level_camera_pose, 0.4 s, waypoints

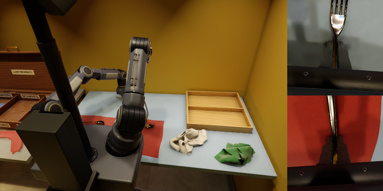R -83 830 894, 0 100 0, 18 0 98, 7. L -209 842 1211, 0 100 0, -55 0 -84, 7. Base. Camera 1634, -4 56 83, 100 7 0
R479707473500600500518500598007 L448711553500600500445500416007 B500500500

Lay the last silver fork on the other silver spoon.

R479708474500600500518500598014 L445702550500600500445500416004
